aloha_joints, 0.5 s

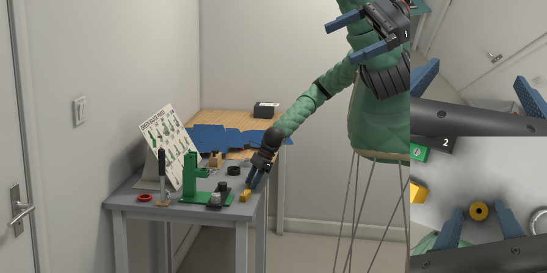R joints 39 60 -81 129 -153 60 50, 533 -195 18, 40 22 -89, 49 -87 0, 47. L joints 154 9 72 128 90 96 -104, 218 761 704, 88 25 -40, 41 -82 41, 110. Torso joints 806. Base. Camera 235 1937 842, 21 -94 -28, -98 -22 -1
[2.690, 0.161, 1.257, 2.232, 1.579, 1.670, -1.808, 1.00, 0.677, 1.047, -1.406, 2.257, -2.673, 1.045, 0.866, 0.43, 0.806, 0.000, 0.000, 0.000]

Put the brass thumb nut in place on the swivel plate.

[2.690, 0.161, 1.257, 2.232, 1.579, 1.670, -1.808, 1.00, 0.678, 1.046, -1.405, 2.257, -2.669, 1.046, 0.864, 0.00, 0.806, 0.000, 0.000, 0.000]
